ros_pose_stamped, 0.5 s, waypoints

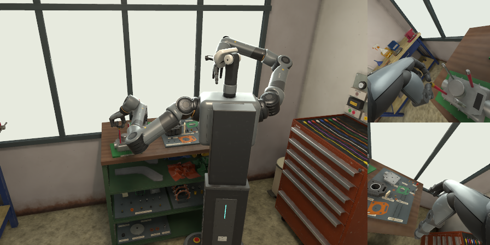R 437 35 465, 0 0 -100, 100 0 0, 96, tips 17 -13 122, 29 106 123, 6 107 125, -18 107 121. L 286 634 182, 3 1 -100, -17 -98 -2, 0, tips 17 -36 107, 25 -56 108, 6 -44 70, -13 -40 62. Camera -1241 194 957, 90 2 -43, 3 -100 2
right_pose: {position: {x: 0.4371, y: 0.0348, z: 0.4654}, orientation: {x: -0.707, y: -0.707, z: 0.001, w: 0.000}}
right_gripper: {position: 0.0960}
right_thumb: {thumb_x: 0.0168, thumb_y: -0.0127, thumb_z: 0.1219}
right_index: {index_x: 0.0291, index_y: 0.1060, index_z: 0.1235}
right_middle: {middle_x: 0.0056, middle_y: 0.1070, middle_z: 0.1246}
right_ring: {ring_x: -0.0180, ring_y: 0.1068, ring_z: 0.1211}
left_pose: {position: {x: 0.2861, y: 0.6344, z: 0.1816}, orientation: {x: -0.996, y: 0.088, z: -0.016, w: 0.007}}
left_gripper: {position: 0.0000}
left_thumb: {thumb_x: 0.0173, thumb_y: -0.0362, thumb_z: 0.1070}
left_index: {index_x: 0.0248, index_y: -0.0558, index_z: 0.1079}
left_middle: {middle_x: 0.0056, middle_y: -0.0439, middle_z: 0.0698}
left_ring: {ring_x: -0.0132, ring_y: -0.0404, ring_z: 0.0617}

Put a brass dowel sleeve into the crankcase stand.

right_pose: {position: {x: 0.4364, y: 0.0340, z: 0.4657}, orientation: {x: -0.707, y: -0.707, z: 0.000, w: 0.000}}
left_pose: {position: {x: 0.2873, y: 0.6330, z: 0.1764}, orientation: {x: -0.984, y: 0.089, z: -0.147, w: -0.053}}
left_gripper: {position: 0.0067}
left_thumb: {thumb_x: 0.0171, thumb_y: -0.0307, thumb_z: 0.1081}
left_index: {index_x: 0.0253, index_y: -0.0626, index_z: 0.1085}
left_middle: {middle_x: 0.0056, middle_y: -0.0441, middle_z: 0.0745}
left_ring: {ring_x: -0.0133, ring_y: -0.0407, ring_z: 0.0664}
